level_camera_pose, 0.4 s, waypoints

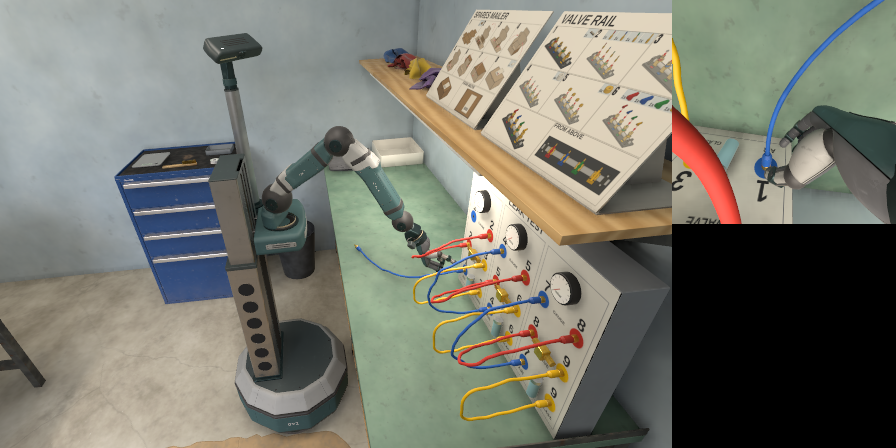R 361 825 1035, 88 21 -42, -10 96 27, 22, tips 15 21 124, 15 73 125, 6 44 74. Base. Camera 909, -3 52 86, 100 6 0
R590706509588521458490596527022t500500500i500500500m500500500 B500500500

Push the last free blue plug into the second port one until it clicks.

R567702513588521457490596527022 B500500499
